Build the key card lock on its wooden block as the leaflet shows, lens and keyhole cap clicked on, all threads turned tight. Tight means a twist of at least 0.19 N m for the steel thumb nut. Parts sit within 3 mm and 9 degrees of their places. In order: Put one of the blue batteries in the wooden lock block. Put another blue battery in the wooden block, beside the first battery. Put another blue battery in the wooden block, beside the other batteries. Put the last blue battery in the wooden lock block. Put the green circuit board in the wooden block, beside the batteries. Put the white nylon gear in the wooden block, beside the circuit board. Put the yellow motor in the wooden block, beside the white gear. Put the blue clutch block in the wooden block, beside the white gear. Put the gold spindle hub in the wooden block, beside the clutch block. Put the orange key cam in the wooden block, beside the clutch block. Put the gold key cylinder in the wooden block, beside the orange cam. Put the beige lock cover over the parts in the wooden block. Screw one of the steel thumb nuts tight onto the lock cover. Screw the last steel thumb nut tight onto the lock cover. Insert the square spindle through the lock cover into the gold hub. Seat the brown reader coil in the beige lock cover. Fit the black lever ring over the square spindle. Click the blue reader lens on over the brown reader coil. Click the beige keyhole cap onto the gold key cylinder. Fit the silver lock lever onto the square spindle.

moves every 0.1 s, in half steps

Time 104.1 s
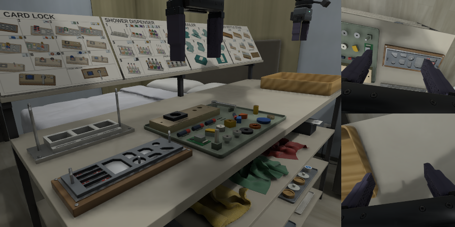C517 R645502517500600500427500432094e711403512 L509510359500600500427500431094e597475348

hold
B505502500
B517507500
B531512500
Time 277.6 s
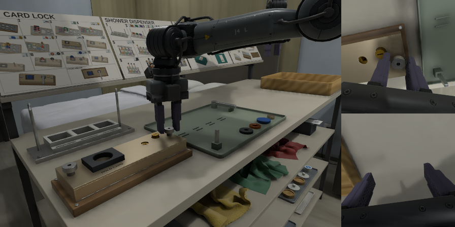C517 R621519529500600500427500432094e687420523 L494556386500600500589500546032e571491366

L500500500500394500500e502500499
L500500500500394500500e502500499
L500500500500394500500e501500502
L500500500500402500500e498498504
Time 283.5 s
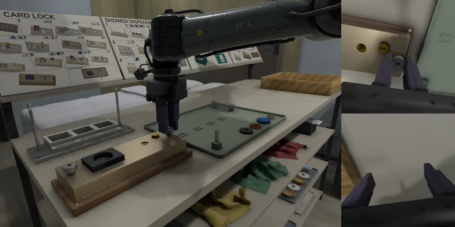C517 R621519529500600500427500432094e687420523 L494556386500600500573500568024e566491354

L500500497500514500500
L500500497500526500500
L499500498500520500500
hold
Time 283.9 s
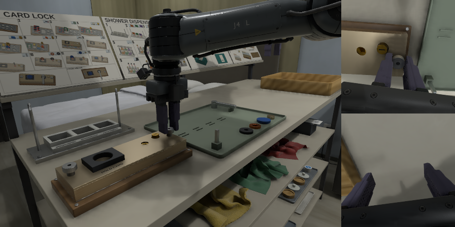C517 R621519529500600500427500432094e687420523 L494556386500600501581500559024e565490354

hold
L499500498498516501500e497500500
L499500498498528501500
L499500498500522500500
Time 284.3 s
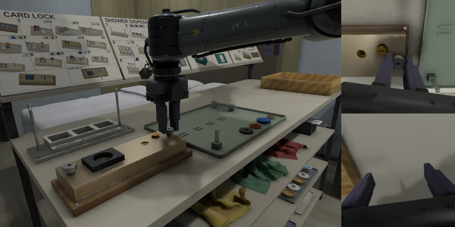C517 R621519529500600500427500432094e687420523 L494556386500600500586500551024e564491354

hold
hold
L499500498500504500510
L499500498500504500507
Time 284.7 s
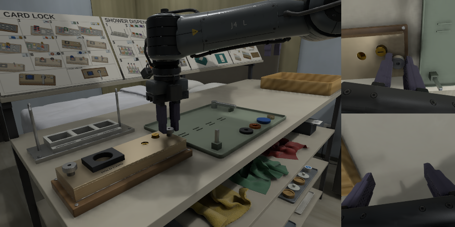C517 R621519529500600500427500432094e687420523 L494556386500600501588500548024e564490353

hold
L499500498
L500498500
L498486501e511502529
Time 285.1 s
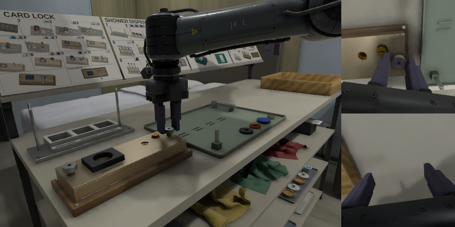C517 R621519529500600500427500432094e687420523 L494556385500600500589500547031e564490353

L501472502498496501500e527504558
L519462505500482500500e553504576
L535460502500464500500e571500573
L545474501499444498500e569500536
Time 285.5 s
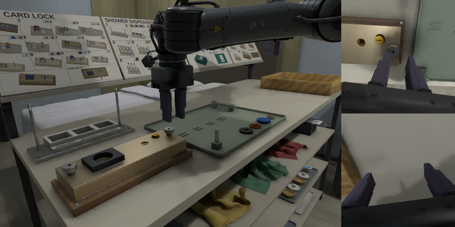C517 R621519529500600500427500432094e687420523 L497548386500600501581500559031e574491368

L546490499499428498491
L543498498500422500500
L543500501500424500500
L543500501500424500500
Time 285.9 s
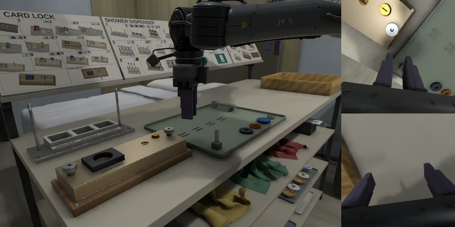C517 R621519529500600500427500432094e687420523 L508547386500600500529500596022e587491367

L541500502500424500500
L543502501500424500500e551494455
L543500501500424500500e552492447
L541500500500424500500e546490446
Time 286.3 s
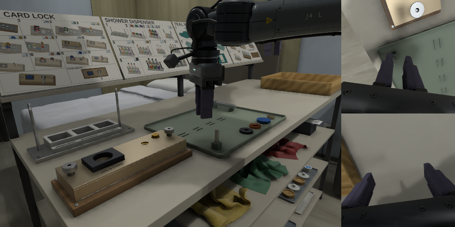C517 R621519529500600500427500432094e687420523 L517547386500600500478500597022e599489358

L541502502500426500500e539488450
L538514502500436500500
L534526500500450500500
L520530499500474500500
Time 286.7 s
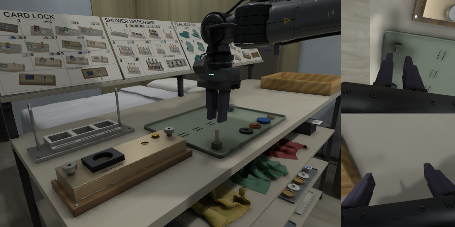C517 R621519529500600500427500432094e687420523 L525550386500600500434500575022e605487347

L506528501500492500500
L498516501
hold
L500500500
hold
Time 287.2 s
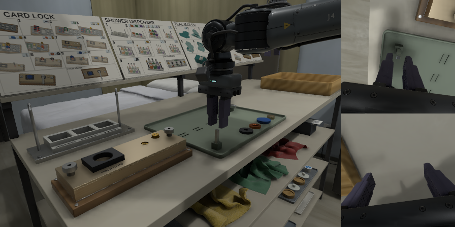C517 R621519529500600500427500432094e687420523 L526554386500600500431500573022e604487345

L499502498
L499510498
L496518498502502499500
L496526498
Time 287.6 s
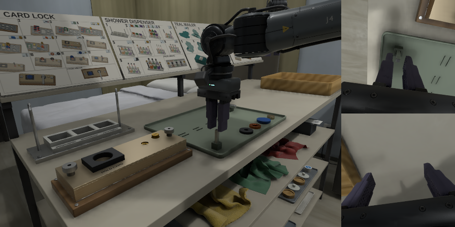C517 R621519529500600500427500432094e687420523 L525557386500600501432500573022e603487345

L498528501
L500526500
L499522498
L500512500
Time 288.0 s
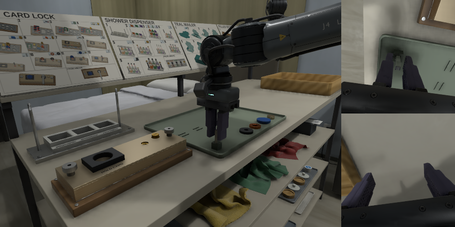C517 R621519529500600500427500432094e687420523 L525562386500600500432500573022e601488343

hold
hold
L502500499500500500478
hold
L500500500
